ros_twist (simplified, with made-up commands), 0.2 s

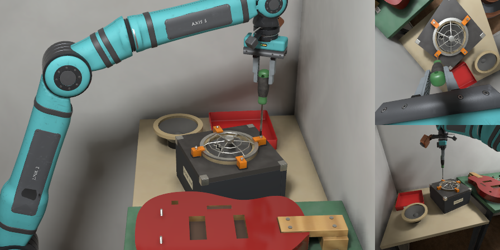R 741 -297 1110, -1 1 -100, -56 83 1, 31. Base. Camera -357 -1456 1814, 52 72 -47, 81 -59 -2

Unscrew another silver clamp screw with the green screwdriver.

twist: {linear: {x: -0.002, y: 0.004, z: 0.000}, angular: {x: -0.01, y: 0.00, z: -2.04}}
gripper: {position: 0.000}
cmd_vel: {linear: {x: 0.000, y: 0.000}, angular: {z: 0.00}}
